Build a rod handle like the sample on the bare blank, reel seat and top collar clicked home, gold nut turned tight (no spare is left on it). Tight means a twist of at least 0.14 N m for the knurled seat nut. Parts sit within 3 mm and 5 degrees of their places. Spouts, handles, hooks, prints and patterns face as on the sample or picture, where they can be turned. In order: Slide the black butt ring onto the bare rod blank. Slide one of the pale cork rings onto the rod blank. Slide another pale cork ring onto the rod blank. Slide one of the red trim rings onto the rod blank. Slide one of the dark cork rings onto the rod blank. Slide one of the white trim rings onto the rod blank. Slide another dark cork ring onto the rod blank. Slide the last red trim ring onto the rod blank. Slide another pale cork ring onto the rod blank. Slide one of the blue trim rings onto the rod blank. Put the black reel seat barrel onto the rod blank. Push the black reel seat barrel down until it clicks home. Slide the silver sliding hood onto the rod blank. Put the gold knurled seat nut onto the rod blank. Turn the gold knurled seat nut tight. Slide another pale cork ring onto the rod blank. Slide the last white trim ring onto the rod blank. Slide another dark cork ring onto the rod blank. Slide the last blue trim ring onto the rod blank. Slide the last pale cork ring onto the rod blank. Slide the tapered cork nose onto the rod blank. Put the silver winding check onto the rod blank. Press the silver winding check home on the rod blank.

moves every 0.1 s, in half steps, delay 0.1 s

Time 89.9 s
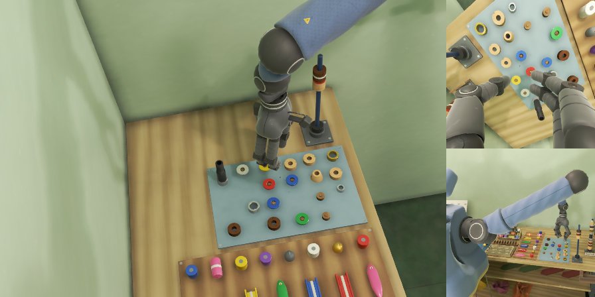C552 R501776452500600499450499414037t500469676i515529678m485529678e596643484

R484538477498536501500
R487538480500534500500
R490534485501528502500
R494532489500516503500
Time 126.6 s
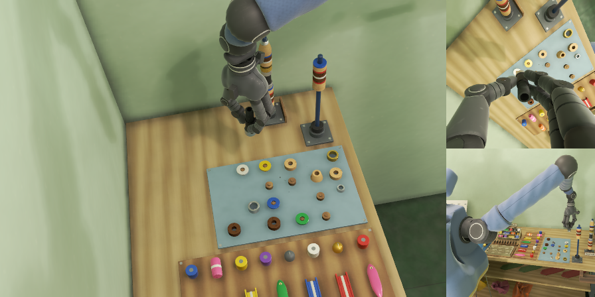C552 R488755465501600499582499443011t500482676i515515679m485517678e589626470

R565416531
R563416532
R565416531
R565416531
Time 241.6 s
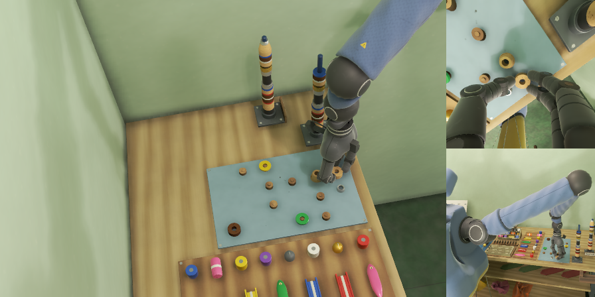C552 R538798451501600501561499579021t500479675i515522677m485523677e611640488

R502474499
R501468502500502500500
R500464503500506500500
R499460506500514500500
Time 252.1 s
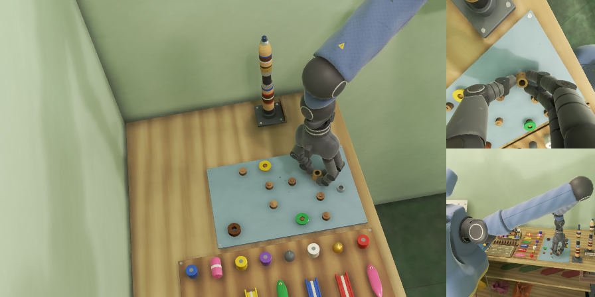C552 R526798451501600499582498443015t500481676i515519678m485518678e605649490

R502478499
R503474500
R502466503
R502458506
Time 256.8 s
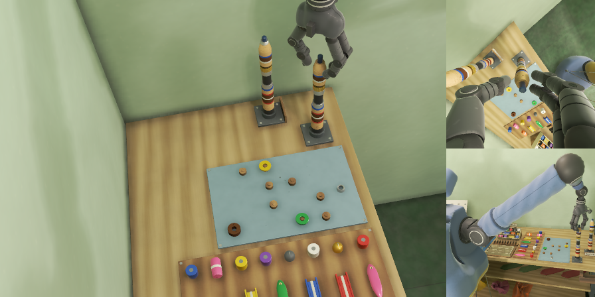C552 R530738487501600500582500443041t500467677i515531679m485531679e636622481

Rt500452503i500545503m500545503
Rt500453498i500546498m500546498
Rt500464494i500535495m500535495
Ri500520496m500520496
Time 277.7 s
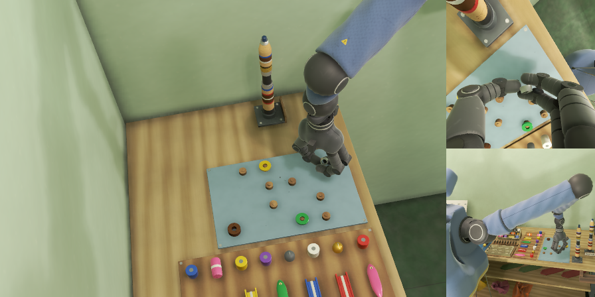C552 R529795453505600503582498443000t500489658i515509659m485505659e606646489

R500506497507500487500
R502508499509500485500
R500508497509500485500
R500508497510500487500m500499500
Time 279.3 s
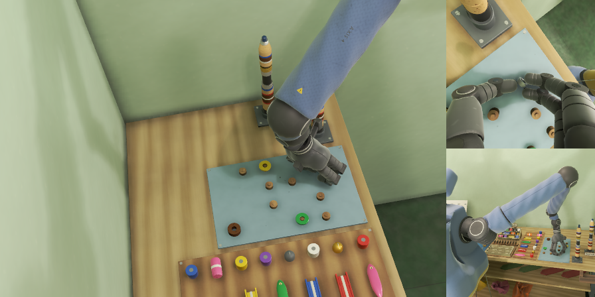C552 R529803453529594518580486442017t500479659i515519660m485518660e572641470

hold
Rt500499500
hold
hold
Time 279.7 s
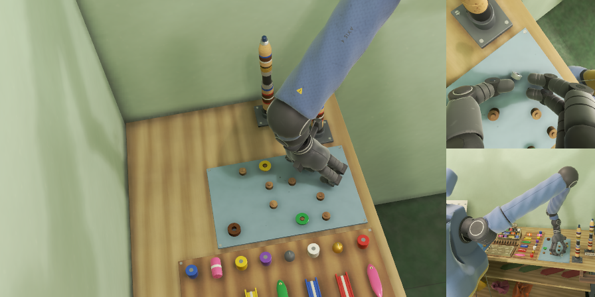C552 R528803453529594518580486442022t500477659i515521660m485521660e572642470

hold
hold
hold
hold
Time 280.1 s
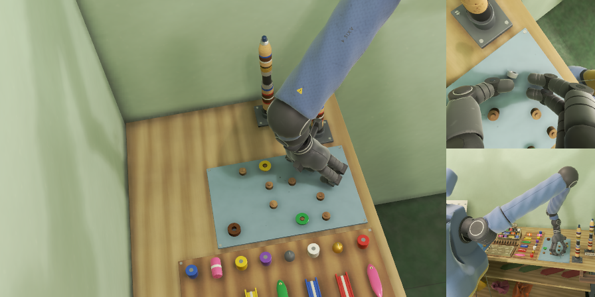C552 R528803453529594518580486442022t500477659i515522660m485521660e572642470

hold
hold
hold
R503496498492500506500
R505496496483502514500
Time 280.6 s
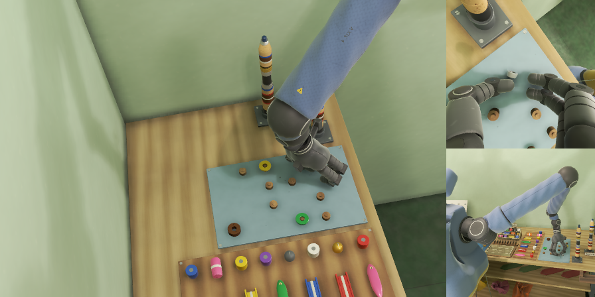C552 R528803453528594517581486442022t500477659i515522660m485521660e572642470

R507496499478502517500
R506496501476502519500
R503496498478502517500
R503496498480502516500
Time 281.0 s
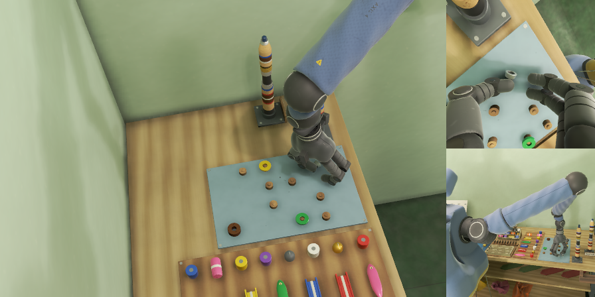C552 R529803452515599499582487444022t500477659i515522660m485521660e595648486

R507496502489502511500
R512494506497500505500
R513492507
R513490507
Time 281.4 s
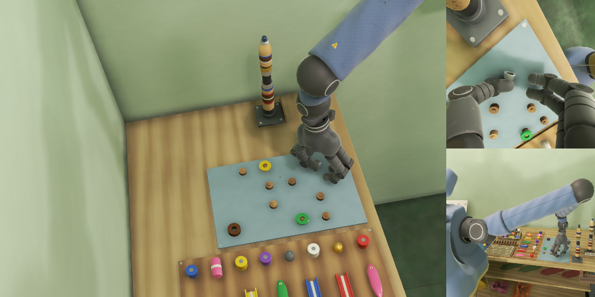C552 R530802454510599493582488444022t500477659i515522660m485521660e605652492

R516490510
R513490510500502500500t500498500i500502500m500502500
R506488511502506503500
R497484510505512506500
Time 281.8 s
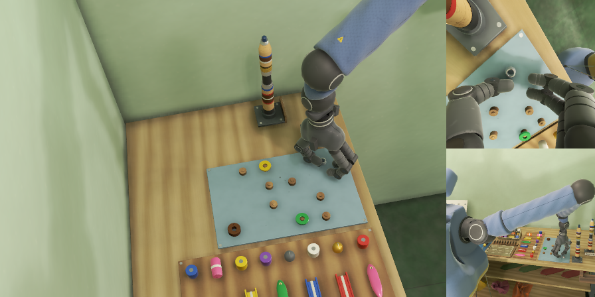C552 R533800456509599494581489442024t500476659i515523660m485523660e610652493

R491480512506516508500
R490478513509516508500
R490480510508514507500
R493484508505512506500
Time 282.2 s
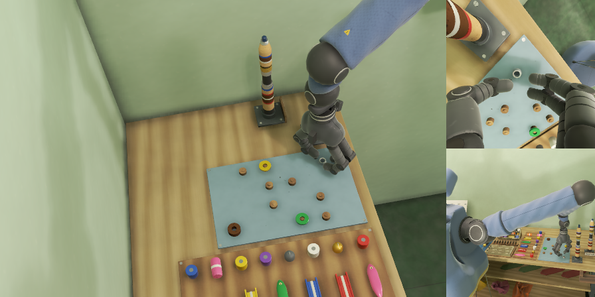C552 R530797459503600498575496434026t500475659i515523660m485523660e613652494

R497490505
hold
hold
hold
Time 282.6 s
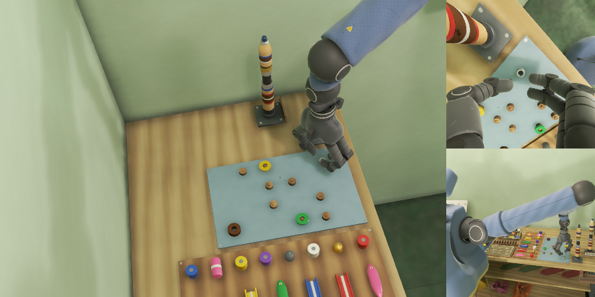C552 R529796460501600499572498431026t500475659i515523660m485523660e615652495

hold
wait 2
R504508499
R506520501
R504526502
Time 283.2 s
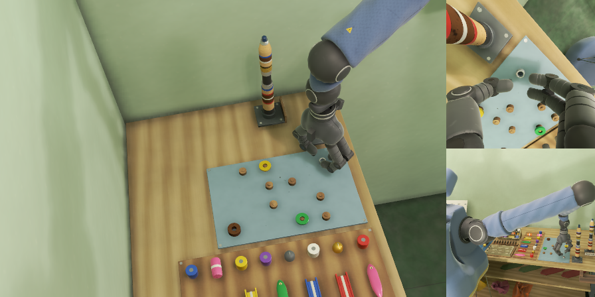C552 R530797460501600499572498431026t500475659i515523660m485523660e615652495

R503524500
R503520498
R503516498
R502508499
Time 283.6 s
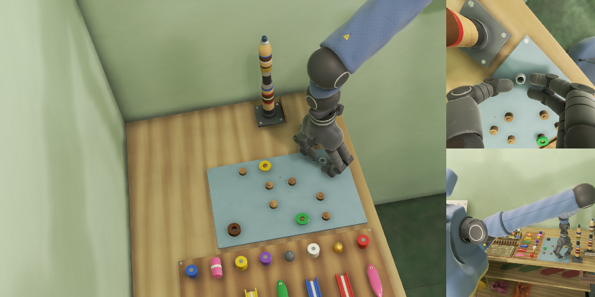C552 R530803461501600499572498431026t500475659i515523660m485523660e613656496

hold
hold
hold
R502498499
R502502499
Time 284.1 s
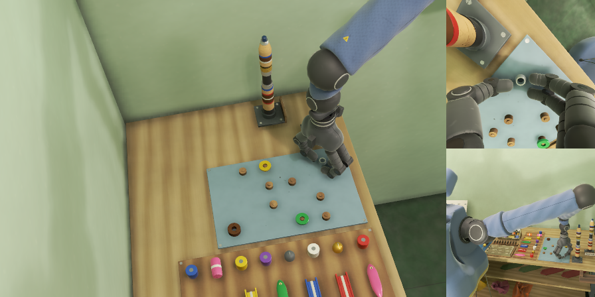C552 R530804461501600499572498431026t500475659i515523660m485523660e613657496

hold
hold
Rt500505500i500496500m500496500
Ri500495500m500495500
Rt500505500m500495500
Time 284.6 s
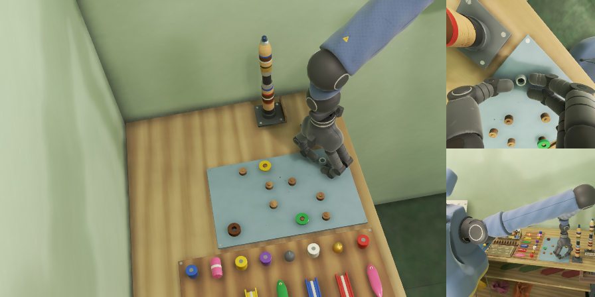C552 R530804461501600499572499431022t500477658i515522660m485522660e613657496

Rt500503500i500495500m500495500
Ri500495500m500495500
Rt500502500i500495500m500495500
Rt500498500i500500501m500495500
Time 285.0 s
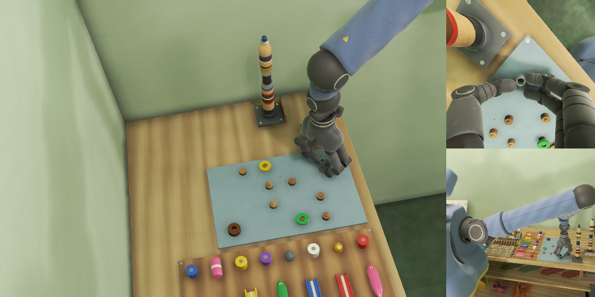C552 R530804461501600499572499431012t500481658i515517660m485515660e613657496

Rt500498500m500495500
Ri500501499m500495500
Ri500501500m500495500
Rt500501500i500499500m500501500
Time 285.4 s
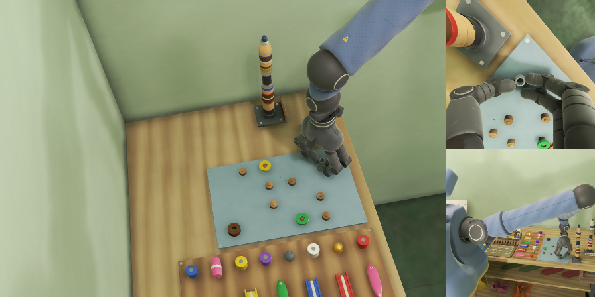C552 R530804461501600499572498431011t500480658i515517660m485510660e613657496

Rt500503500i500497500m500500499
Rt500504499i500496499m500499499
Rt500504499
hold
Rt500504499i500496499
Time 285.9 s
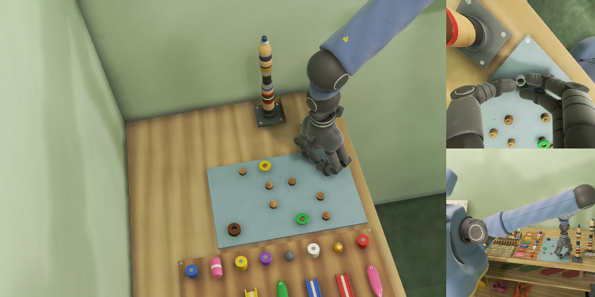C552 R530804461501600499572499431009t500481658i515517660m485508659e613657496

hold
R502496496
R503480498
R502458499t500504498i500494498m500499500
R501428504500498500500
R500408510502496499500
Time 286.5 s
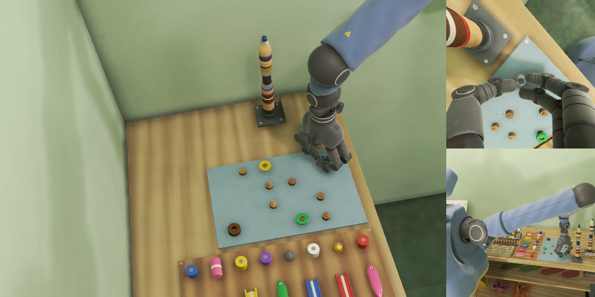C552 R530796461501600499573498431008t500482658i515517661m485507659e616653495

R501396514502496499500e532442482
R501392517500496500500e535442480
R500394520500494500500
R499394521500494500500
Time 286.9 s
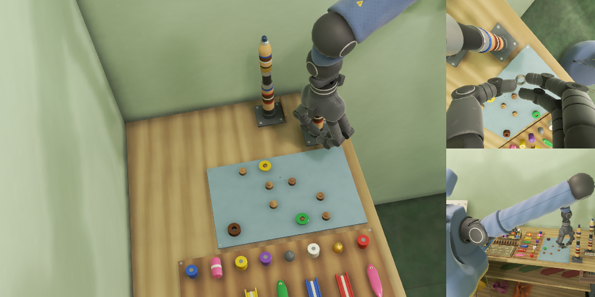C552 R530777465500600499575499434008t500482659i515517661m485507659e623643492

R500394520502494499500
R502394519502494499500
R501394517502494499500
R500392520500494500500
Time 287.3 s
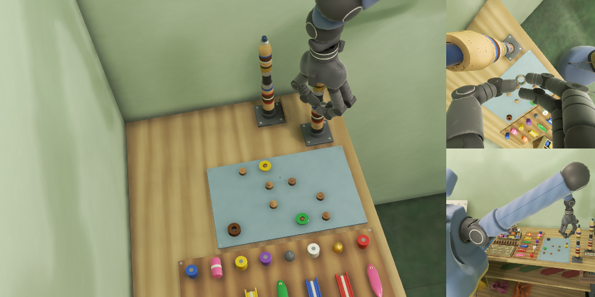C552 R530754469500600500578500437008t500482659i515517661m485507659e631630487

R500392523500494500500
R501398527500494500500
R499418541502494499500
R500442556502494499500
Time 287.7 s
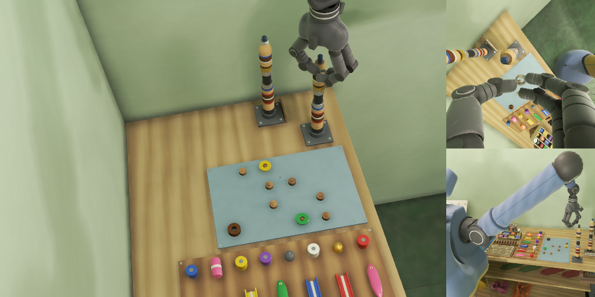C552 R530732475500600500581500441008t500482658i515517661m485507659e637619480

R500472551
R501494537501498502500
R502502519
hold
